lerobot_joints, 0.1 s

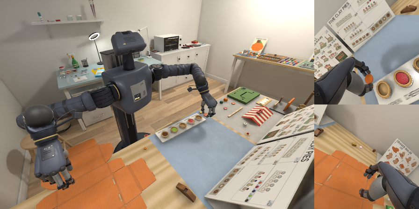R joints 106 118 -75 126 83 -85 29, 311 -519 171, 0 1 -100, 93 -37 0, 39, tips 15 20 125, 23 74 126, 6 74 126, -10 40 66, -21 39 60. L joints 81 63 -76 123 65 -69 43, 507 209 75, 1 0 -100, -95 32 -1, 26, tips 15 -24 124, 24 -65 125, 6 -65 125, -10 -41 61, -22 -40 55. Torso joints 552. Base. Camera 701 -494 621, -54 62 -57, 76 64 -3
{"right_j1.pos": 105.9, "right_j2.pos": 118.1, "right_j3.pos": -75.3, "right_j4.pos": 126.5, "right_j5.pos": 83.2, "right_j6.pos": -85.1, "right_j7.pos": 28.6, "right_grip.pos": 41, "right_thumb_x.pos": 15.3, "right_thumb_y.pos": 19.6, "right_thumb_z.pos": 124.8, "right_index_x.pos": 23.3, "right_index_y.pos": 73.8, "right_index_z.pos": 126.0, "right_middle_x.pos": 6.0, "right_middle_y.pos": 74.0, "right_middle_z.pos": 125.6, "right_ring_x.pos": -10.1, "right_ring_y.pos": 40.4, "right_ring_z.pos": 66.0, "right_little_x.pos": -21.3, "right_little_y.pos": 38.7, "right_little_z.pos": 59.5, "left_j1.pos": 81.2, "left_j2.pos": 63.0, "left_j3.pos": -76.4, "left_j4.pos": 122.5, "left_j5.pos": 64.5, "left_j6.pos": -68.7, "left_j7.pos": 43.4, "left_grip.pos": 27, "left_thumb_x.pos": 14.9, "left_thumb_y.pos": -24.0, "left_thumb_z.pos": 124.3, "left_index_x.pos": 23.8, "left_index_y.pos": -64.8, "left_index_z.pos": 125.5, "left_middle_x.pos": 6.1, "left_middle_y.pos": -65.4, "left_middle_z.pos": 125.0, "left_ring_x.pos": -9.6, "left_ring_y.pos": -41.2, "left_ring_z.pos": 60.6, "left_little_x.pos": -21.5, "left_little_y.pos": -40.4, "left_little_z.pos": 54.7, "t1.pos": 552.3, "forward.pos": 0.0, "left.pos": 0.0, "turn_left.pos": 0.0}

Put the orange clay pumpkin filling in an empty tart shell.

{"right_j1.pos": 105.9, "right_j2.pos": 118.1, "right_j3.pos": -75.4, "right_j4.pos": 126.6, "right_j5.pos": 83.1, "right_j6.pos": -85.0, "right_j7.pos": 28.7, "right_grip.pos": 41, "right_thumb_x.pos": 15.2, "right_thumb_y.pos": 18.9, "right_thumb_z.pos": 124.9, "right_index_x.pos": 23.3, "right_index_y.pos": 73.8, "right_index_z.pos": 126.0, "right_middle_x.pos": 6.0, "right_middle_y.pos": 74.0, "right_middle_z.pos": 125.5, "right_ring_x.pos": -10.0, "right_ring_y.pos": 39.7, "right_ring_z.pos": 65.9, "right_little_x.pos": -20.7, "right_little_y.pos": 38.8, "right_little_z.pos": 58.7, "left_j1.pos": 81.0, "left_j2.pos": 65.9, "left_j3.pos": -78.0, "left_j4.pos": 129.0, "left_j5.pos": 62.9, "left_j6.pos": -68.9, "left_j7.pos": 47.7, "left_grip.pos": 12, "left_thumb_x.pos": 15.7, "left_thumb_y.pos": -30.0, "left_thumb_z.pos": 123.1, "left_index_x.pos": 23.6, "left_index_y.pos": -61.6, "left_index_z.pos": 124.7, "left_middle_x.pos": 6.1, "left_middle_y.pos": -63.9, "left_middle_z.pos": 123.9, "left_ring_x.pos": -10.5, "left_ring_y.pos": -41.9, "left_ring_z.pos": 60.0, "left_little_x.pos": -21.1, "left_little_y.pos": -40.4, "left_little_z.pos": 55.0, "t1.pos": 552.9, "forward.pos": 0.0, "left.pos": 0.0, "turn_left.pos": 0.0}
